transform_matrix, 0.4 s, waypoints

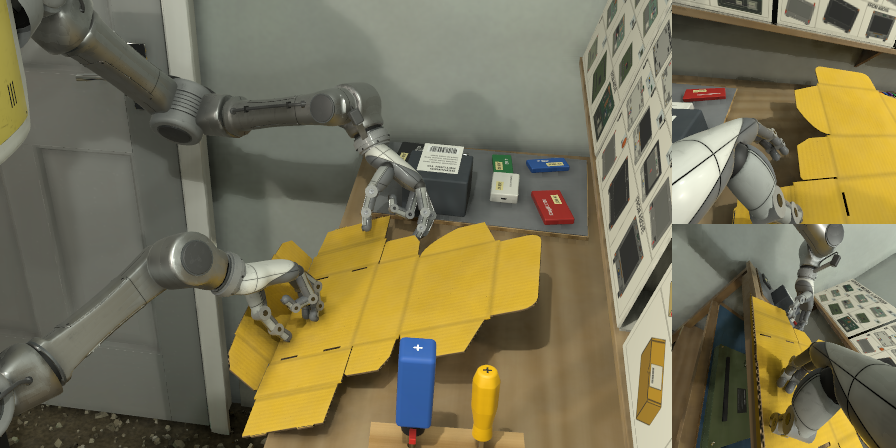R 543 70 16, 42 -1 -91, 56 79 25, 35, tips 14 25 134, 26 76 135, 7 77 135, -10 43 71. L 662 296 60, -10 -66 -75, -98 -8 20, 69, tips 12 -8 134, 26 -93 135, 7 -94 135, -11 -43 72. Base. Camera 809 -995 880, -16 83 -53, 98 18 -1
right matrix: -0.713 0.558 0.425 0.543 0.612 0.791 -0.013 0.070 -0.343 0.251 -0.905 0.016; gripper: 0.035; thumb: 0.014 0.025 0.134; index: 0.026 0.076 0.135; middle: 0.007 0.077 0.135; ring: -0.010 0.043 0.071
left matrix: 0.189 -0.977 -0.102 0.662 -0.751 -0.077 -0.656 0.296 0.633 0.201 -0.748 0.060; gripper: 0.069; thumb: 0.012 -0.008 0.134; index: 0.026 -0.093 0.135; middle: 0.007 -0.094 0.135; ring: -0.011 -0.043 0.072
base: 0.000 0.000 0.000

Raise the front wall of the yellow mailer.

right matrix: -0.701 0.550 0.454 0.544 0.607 0.794 -0.024 0.069 -0.374 0.259 -0.891 0.010; gripper: 0.034; thumb: 0.014 0.026 0.133; index: 0.026 0.078 0.136; middle: 0.007 0.076 0.135
left matrix: 0.227 -0.967 -0.118 0.663 -0.697 -0.077 -0.713 0.265 0.680 0.244 -0.692 0.048; ring: -0.010 -0.043 0.071
